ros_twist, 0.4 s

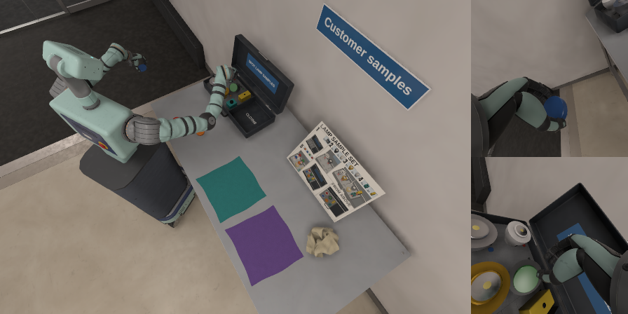R 681 -282 143, 14 -5 -99, 99 6 14, 23, tips 13 22 104, 18 57 105, 3 57 105. L 480 252 171, 0 0 -100, -100 -1 0, 44, tips 13 -11 104, 18 -67 105, 3 -69 106. Base. Camera -217 -814 1207, 37 22 -90, 48 -88 -2

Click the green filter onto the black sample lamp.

right_twist: {linear: {x: -0.030, y: -0.003, z: -0.001}, angular: {x: -0.09, y: -0.22, z: 0.24}}
right_gripper: {position: 0.036}
right_thumb: {thumb_x: 0.000, thumb_y: -0.014, thumb_z: 0.000}
right_index: {index_x: 0.000, index_y: 0.016, index_z: 0.000}
right_middle: {middle_x: 0.000, middle_y: 0.015, middle_z: 0.000}
left_twist: {linear: {x: 0.000, y: 0.000, z: 0.000}, angular: {x: 0.00, y: 0.00, z: 0.00}}
left_gripper: {position: 0.029}
left_thumb: {thumb_x: 0.000, thumb_y: 0.000, thumb_z: 0.000}
left_index: {index_x: 0.000, index_y: 0.000, index_z: 0.000}
left_middle: {middle_x: 0.000, middle_y: 0.000, middle_z: 0.000}
cmd_vel: {linear: {x: 0.000, y: 0.000}, angular: {z: 0.000}}
